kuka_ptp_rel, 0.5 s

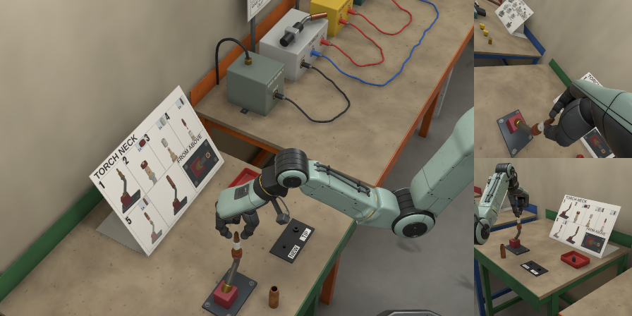R joints -32 15 113 -5 -91 6, 554 296 234, 0 0 -100, 91 41 0, 9, tips 19 37 148, 21 75 150, 8 54 79, -14 50 72. Torso joints 774. Camera 101 1042 1434, 35 -59 -73, -87 -50 -2

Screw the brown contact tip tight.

PTP_REL {A1 9.84, A2 6.02, A3 -9.28, A4 30.15, A5 -6.56, A6 -42.83}
GRIP(6.9)
SET_thumb({thumb_x -0.1, thumb_y 1.4, thumb_z 0.0})
SET_middle({middle_x 0.1, middle_y -1.8, middle_z 6.9})
SET_ring({ring_x 0.1, ring_y -0.8, ring_z 5.5})
